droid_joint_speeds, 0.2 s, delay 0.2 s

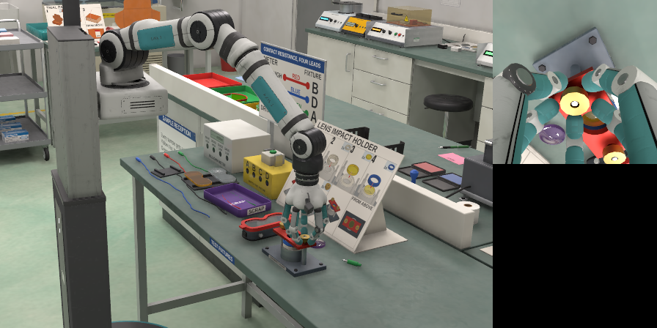R joints 60 69 64 0 47 -164, 394 -579 93, 1 0 -100, -23 97 0, 34, tips 0 -25 147, 23 -8 147, 15 20 147, -15 20 147, -23 -7 147. Torso joints 855. Base. Camera -374 -2093 861, 35 88 -32, 93 -36 2

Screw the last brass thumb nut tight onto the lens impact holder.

[0.00, 0.00, 0.00, 0.00, 0.00, 0.00, 0.82, 0.000, 0.028, 0.000, -0.021, 0.013, 0.000, -0.010, -0.017, 0.000, 0.011, -0.015, 0.000, 0.019, 0.005, 0.000, 0.000, 0.000, 0.000, 0.00]
